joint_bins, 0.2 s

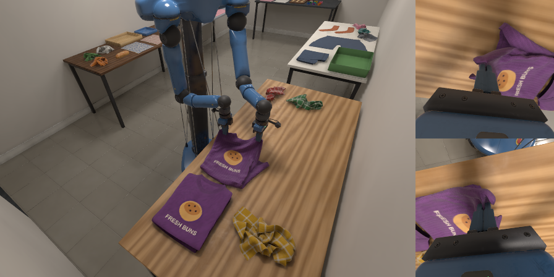R joints -27 -1 109 0 -105 -1, 394 -55 906, 4 3 -100, -47 88 1, 5. L joints -18 29 74 0 -103 -136, 579 54 941, 0 0 -100, 44 -90 0, 2. Torso joints 767. Base. Camera 1231 -617 1798, -65 34 -68, 49 87 -4

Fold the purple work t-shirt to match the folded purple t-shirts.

132 128 139 128 119 124 19 128 128 129 128 128 128 0 128 128 128 128
